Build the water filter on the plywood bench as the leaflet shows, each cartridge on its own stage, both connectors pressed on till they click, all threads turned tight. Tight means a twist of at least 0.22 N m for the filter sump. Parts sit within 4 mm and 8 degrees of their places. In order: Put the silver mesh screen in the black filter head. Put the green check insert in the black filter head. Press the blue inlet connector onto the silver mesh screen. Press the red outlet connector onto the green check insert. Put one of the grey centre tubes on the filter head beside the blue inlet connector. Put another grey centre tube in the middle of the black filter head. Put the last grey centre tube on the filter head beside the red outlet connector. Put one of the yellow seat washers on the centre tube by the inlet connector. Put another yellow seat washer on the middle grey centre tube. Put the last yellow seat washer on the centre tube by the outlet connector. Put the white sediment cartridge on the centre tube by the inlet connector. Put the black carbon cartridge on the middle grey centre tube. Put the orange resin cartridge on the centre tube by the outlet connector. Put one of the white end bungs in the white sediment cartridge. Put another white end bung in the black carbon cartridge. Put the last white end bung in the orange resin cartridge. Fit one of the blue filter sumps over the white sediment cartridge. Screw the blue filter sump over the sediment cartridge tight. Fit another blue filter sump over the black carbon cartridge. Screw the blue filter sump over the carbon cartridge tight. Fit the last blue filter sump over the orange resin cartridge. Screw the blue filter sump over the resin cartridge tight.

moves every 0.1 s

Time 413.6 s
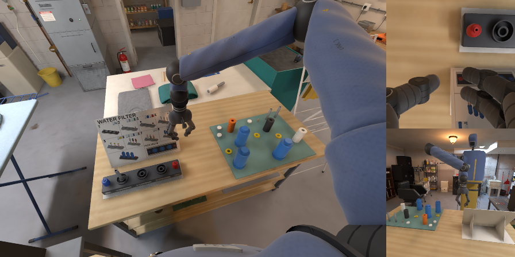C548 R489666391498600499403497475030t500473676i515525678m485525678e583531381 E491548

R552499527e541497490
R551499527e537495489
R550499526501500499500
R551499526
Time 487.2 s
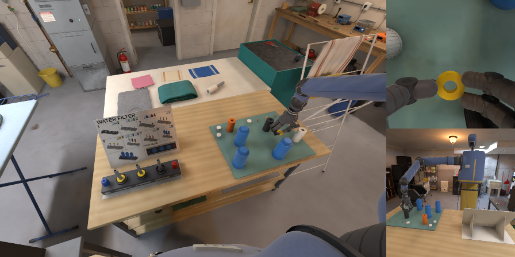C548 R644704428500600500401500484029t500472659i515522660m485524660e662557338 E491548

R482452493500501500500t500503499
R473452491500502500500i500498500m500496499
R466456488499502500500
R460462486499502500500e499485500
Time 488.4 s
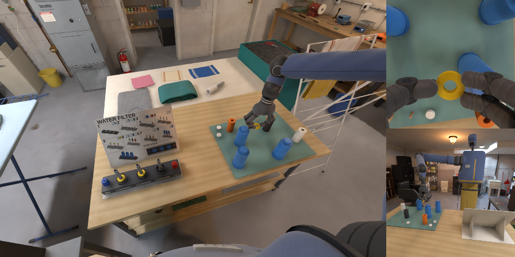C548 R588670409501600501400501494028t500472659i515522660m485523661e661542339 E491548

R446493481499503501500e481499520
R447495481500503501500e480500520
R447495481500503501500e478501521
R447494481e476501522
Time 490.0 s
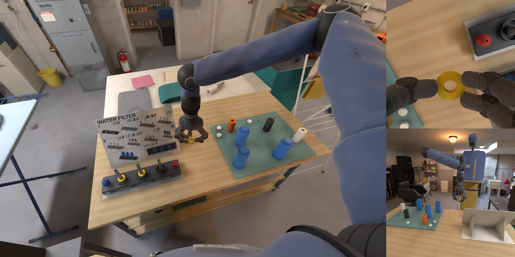C548 R499664378500600500401500511028t500472659i515522660m485523661e598537378 E491548

R448494481500503500500e449494512
R447494481500503501500e452501510
R447497481500503501500e451506508
R449501482e453508507
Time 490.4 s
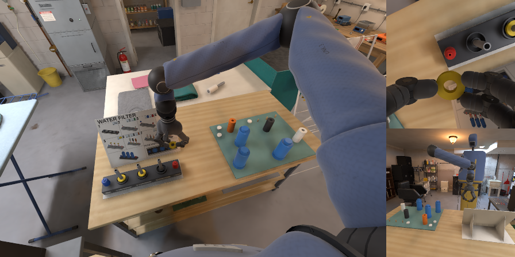C548 R474662369500600500401500516028t500472659i515522660m485523661e574535383 E491548

R452508483500502501500e455512505
R461515486500502501500
R475522489500501500500
R487520494500501500500
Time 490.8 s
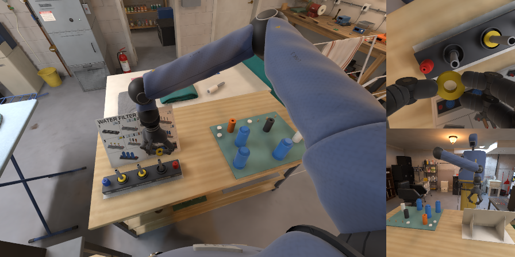C548 R460671364501600500402501518028t500472659i515522660m485523661e557542385 E491548

R495514497
R498507499
hold
hold
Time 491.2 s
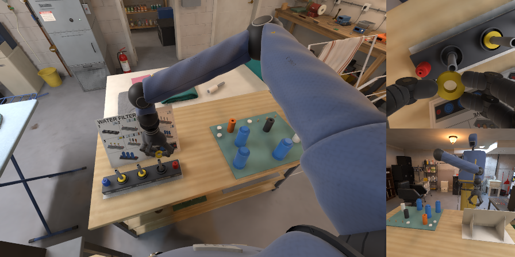C548 R459674363500600500402500518028t500472659i515522660m485523661e555546385 E491548

hold
hold
hold
R500500499
hold
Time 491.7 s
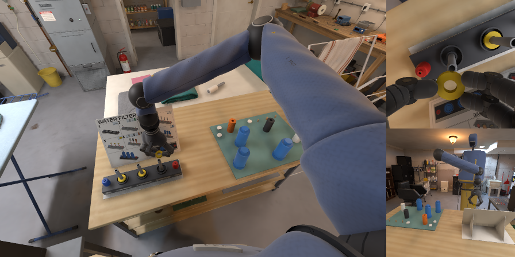C548 R459674364500600500402500518028t500472659i515522660m485523661e555546385 E491548

hold
hold
R498505495
R497510491
R496513491
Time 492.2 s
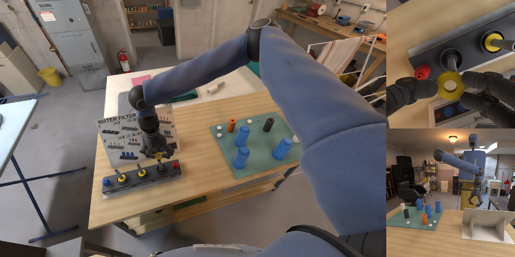C548 R458676362500600500402500518028t500472659i515522660m485523661e554548385 E491548

R496512493
R498510495
R499508497
R500507499e500504500
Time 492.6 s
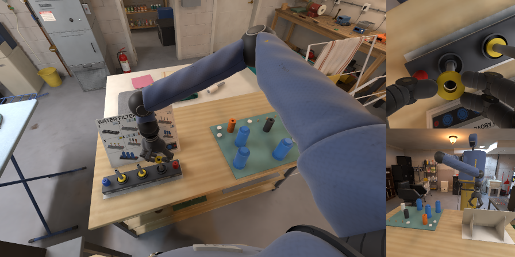C548 R458681360500600500402500518028t500472659i515522660m485523661e552552385 E491548

R500508500
R499515499
R498523498
R499528498
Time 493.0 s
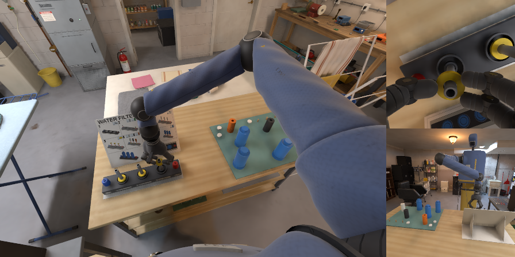C548 R457689360500600500402500518028t500472659i515522660m485523661e551557385 E491548

R500531499e498520499
R499528499
R499523498
R499515498
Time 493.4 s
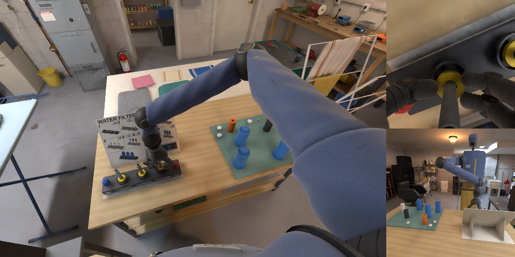C548 R458700360500600500402500518028t500472659i515522660m485523661e549565384 E491548

R499509498
R499503499
hold
hold
Rt500502499m500497498
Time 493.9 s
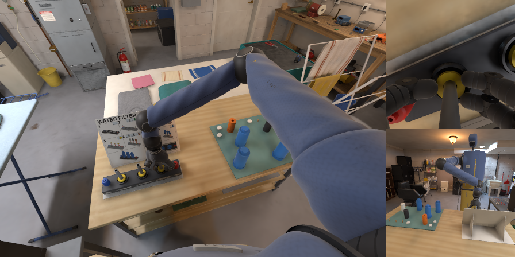C548 R458704360500600500402500518028t500472659i515522660m485523661e549567384 E491548

Rt500501500i500499500m500499500
Rt500499500i500501500m500501500
Rt500498500i500503500m500503500
Rt500496500i500504500m500504500
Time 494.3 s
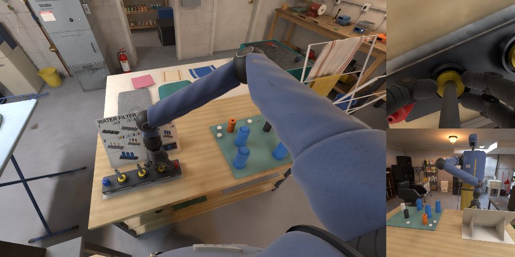C548 R458704360500600500402500518030t500472659i515523660m485524661e549567384 E491548

Rt500492500i500511500m500510500
Rt500494500
Rt500497499m500506499
hold
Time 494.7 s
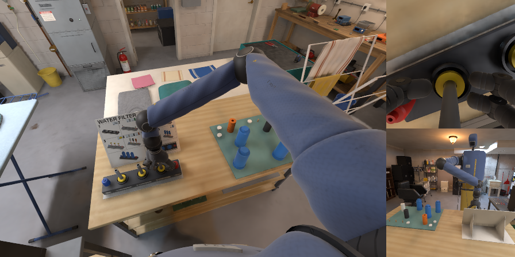C548 R458704360500600500402500518045t500465659i515532660m485533661e549567384 E491548

hold
hold
R499493499t500496506i500506508m500505508
R499485499t500494508
R499474499i500505507m500505508
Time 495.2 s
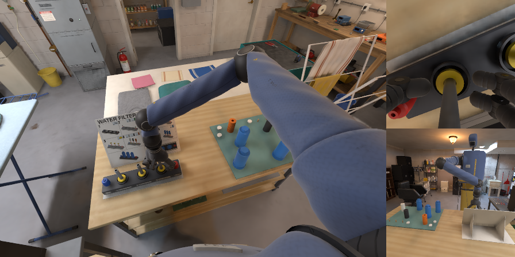C548 R458702360500600500402500518052t500463662i515537665m485537664e550565384 E491548

R500464499t500498503m500502503e504475502
R503456499t500499501e508470502
R506453500e513468502
R516458504500499500500t500500499
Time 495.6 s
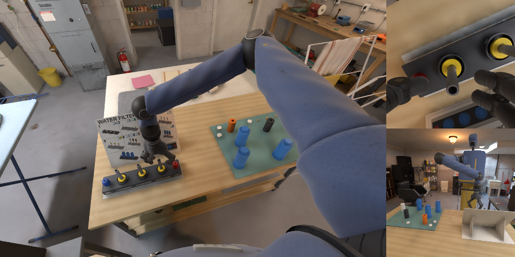C548 R459683360500600501402499518059t500459667i515540669m485540669e554552385 E491548

R526465507500498500500t500500499
R538475510499498499500t500499501
R547483512499497499500e549482496
R550491513500497499500
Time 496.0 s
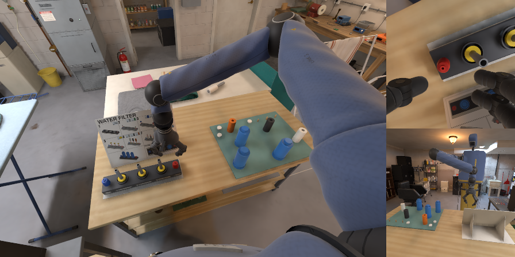C548 R475672365499600500401499515060t500458667i515540669m485540669e572542384 E491548

R551495514500497499500
R550499512499497499500
R551499513500497499500e554496487
R551499513500497500500e553494484
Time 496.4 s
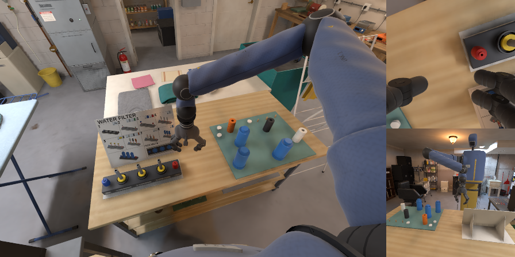C548 R495671370500600500401500511060t500458668i515540669m485540669e595540380 E491548

R551499513500497500500e553497482
R551499513500498499500e551498481
R551500513500498499500e549499479
R551500513500497499500e548499477
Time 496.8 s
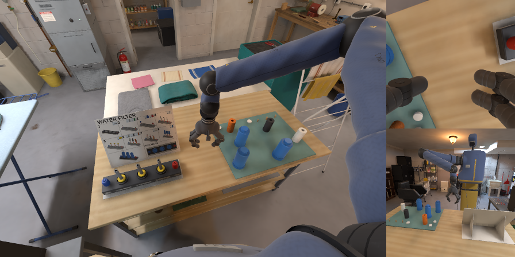C548 R520671378499600500400499506060t500458668i515540669m485540669e617538371 E491548

R551499513500497499500e547499475
R551499513500497499500e545499474
R552499513500497499500e542500473
R551499513501497499500e540500472
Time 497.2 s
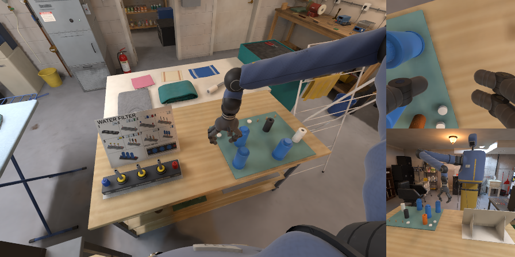C548 R540672383499600500400499502060t500458668i515540669m485540669e637538360 E491548

R550499513501497499500e537501472
R551499513500497499500e536501471
R551499513500497499500e532502472
R551499513500497499500e529502473
